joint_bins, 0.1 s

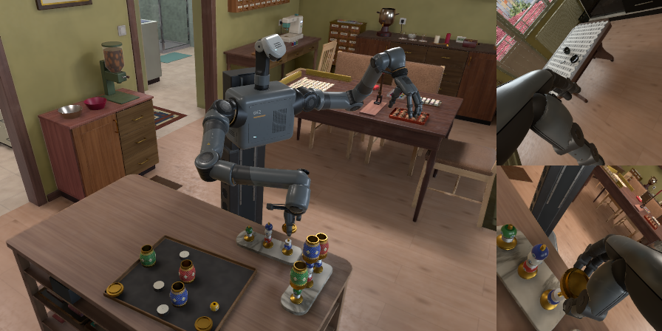R joints 57 46 -48 83 107 -103 -97, 537 -160 136, 0 0 -100, -81 59 0, 47, tips 17 15 124, 26 79 125, 6 79 124, -14 42 57. L joints 0 77 47 120 85 -103 20, 423 462 445, 0 0 -100, -100 0 0, 96, tips 17 13 122, 29 -106 123, 6 -107 125, -18 -107 121. Torso joints 674. Camera 1442 -857 1020, -76 43 -49, 49 87 2

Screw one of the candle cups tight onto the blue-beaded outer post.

128 127 127 126 127 128 127 86 128 128 128 128 128 128 128 128 128 128 128 128 128 128 128 128 128 128 128 255 128 128 128 128 128 128 128 128 128 128 128 128 128
